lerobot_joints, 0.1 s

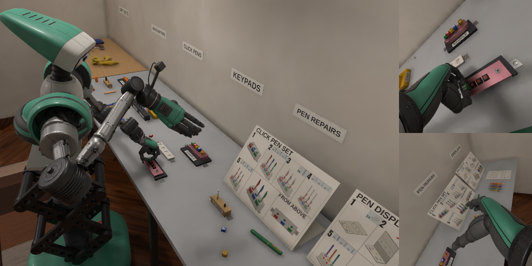R joints 54 87 -13 137 -113 85 -48, 475 -290 409, 66 46 -59, 43 -88 -20, 96, tips 15 -12 123, 21 106 124, 4 106 125, -13 107 122, -28 104 102. L joints 32 17 -63 119 0 -109 79, 368 -10 22, -13 -5 -99, -95 -28 13, 6, tips 17 -32 107, 18 -60 107, 6 -45 63, -10 -43 56, -22 -42 51. Torso joints 246. Base. Camera 223 -1138 919, 27 79 -54, 95 -29 6
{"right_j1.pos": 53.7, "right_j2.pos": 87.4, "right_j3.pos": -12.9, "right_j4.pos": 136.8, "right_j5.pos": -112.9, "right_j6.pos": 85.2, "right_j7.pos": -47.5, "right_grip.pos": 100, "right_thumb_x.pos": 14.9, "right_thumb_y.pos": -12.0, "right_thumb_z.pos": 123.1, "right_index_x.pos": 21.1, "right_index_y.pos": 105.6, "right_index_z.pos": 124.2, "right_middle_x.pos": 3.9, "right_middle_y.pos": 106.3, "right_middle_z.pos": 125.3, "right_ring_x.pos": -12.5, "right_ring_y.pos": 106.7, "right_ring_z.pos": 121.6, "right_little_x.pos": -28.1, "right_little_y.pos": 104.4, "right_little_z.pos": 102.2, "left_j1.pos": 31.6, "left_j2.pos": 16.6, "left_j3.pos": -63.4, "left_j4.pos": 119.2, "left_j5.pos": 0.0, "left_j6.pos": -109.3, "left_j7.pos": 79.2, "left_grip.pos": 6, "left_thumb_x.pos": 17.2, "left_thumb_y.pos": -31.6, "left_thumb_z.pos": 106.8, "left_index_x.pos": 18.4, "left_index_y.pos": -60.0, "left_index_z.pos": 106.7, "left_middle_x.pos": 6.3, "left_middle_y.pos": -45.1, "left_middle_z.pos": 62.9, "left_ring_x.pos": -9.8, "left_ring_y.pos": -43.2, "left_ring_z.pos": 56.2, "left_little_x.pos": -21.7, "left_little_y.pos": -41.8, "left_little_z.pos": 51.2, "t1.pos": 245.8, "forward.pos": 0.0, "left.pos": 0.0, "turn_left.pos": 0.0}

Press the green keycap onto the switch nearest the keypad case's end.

{"right_j1.pos": 54.0, "right_j2.pos": 86.4, "right_j3.pos": -13.1, "right_j4.pos": 136.4, "right_j5.pos": -113.4, "right_j6.pos": 86.0, "right_j7.pos": -48.0, "right_grip.pos": 100, "right_thumb_x.pos": 14.9, "right_thumb_y.pos": -12.0, "right_thumb_z.pos": 123.1, "right_index_x.pos": 21.1, "right_index_y.pos": 105.6, "right_index_z.pos": 124.3, "right_middle_x.pos": 3.9, "right_middle_y.pos": 106.3, "right_middle_z.pos": 125.3, "right_ring_x.pos": -12.6, "right_ring_y.pos": 106.7, "right_ring_z.pos": 121.6, "right_little_x.pos": -28.2, "right_little_y.pos": 104.3, "right_little_z.pos": 102.2, "left_j1.pos": 31.2, "left_j2.pos": 16.6, "left_j3.pos": -63.6, "left_j4.pos": 117.7, "left_j5.pos": 0.3, "left_j6.pos": -108.3, "left_j7.pos": 79.4, "left_grip.pos": 0, "left_thumb_x.pos": 19.5, "left_thumb_y.pos": -53.9, "left_thumb_z.pos": 93.6, "left_index_x.pos": 23.3, "left_index_y.pos": -38.1, "left_index_z.pos": 93.3, "left_middle_x.pos": 6.3, "left_middle_y.pos": -45.1, "left_middle_z.pos": 62.8, "left_ring_x.pos": -10.3, "left_ring_y.pos": -42.8, "left_ring_z.pos": 56.0, "left_little_x.pos": -21.4, "left_little_y.pos": -41.6, "left_little_z.pos": 50.8, "t1.pos": 244.9, "forward.pos": 0.0, "left.pos": 0.0, "turn_left.pos": 0.0}
